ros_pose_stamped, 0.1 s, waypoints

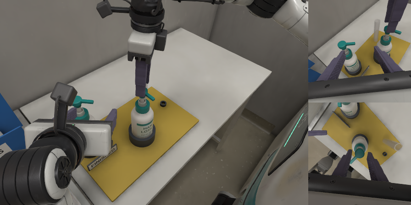R 481 46 256, 2 3 -100, 56 -83 -1, 44. L 495 193 248, 56 -59 -57, -73 -69 0, 83. Base. Camera 196 332 627, 44 -52 -73, -73 -68 5
right_pose: {position: {x: 0.4809, y: 0.0456, z: 0.2558}, orientation: {x: -0.957, y: -0.290, z: -0.013, w: 0.011}}
right_gripper: {position: 0.0442}
left_pose: {position: {x: 0.4949, y: 0.1932, z: 0.2481}, orientation: {x: 0.815, y: -0.351, z: 0.424, w: 0.182}}
left_gripper: {position: 0.0834}
base: {forward: 0.0000, left: 0.0000, turn_left: 0.000}

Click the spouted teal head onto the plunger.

right_pose: {position: {x: 0.4776, y: 0.0395, z: 0.2756}, orientation: {x: -0.956, y: -0.289, z: -0.041, w: 0.037}}
left_pose: {position: {x: 0.4942, y: 0.1927, z: 0.2485}, orientation: {x: 0.814, y: -0.352, z: 0.424, w: 0.185}}
base: {forward: -0.0002, left: 0.0000, turn_left: 0.000}
